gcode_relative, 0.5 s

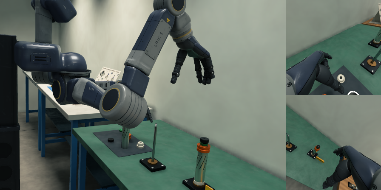R 374 -459 463, 0 0 -100, 100 0 0, 96, tips 15 -12 123, 21 106 124, 4 106 125, -13 107 122, -28 104 102. L 571 93 149, -16 -44 -88, -94 34 0, 70, tips 15 11 123, 15 -105 124, 6 -43 74, -10 -40 66, -22 -40 59. Base. Camera -160 -1034 549, 53 83 -19, 85 -53 8

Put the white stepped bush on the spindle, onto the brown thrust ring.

T2 G91 G1 X-1.9 Y-4.7 Z-14.8 A0.0 B0.0 C0.0 S56.2
T2 M100 (thumb) -0.3 -13.4 2.5
T2 M100 (index) 0.5 9.3 2.2
T2 M100 (little) 0.4 0.0 -1.0
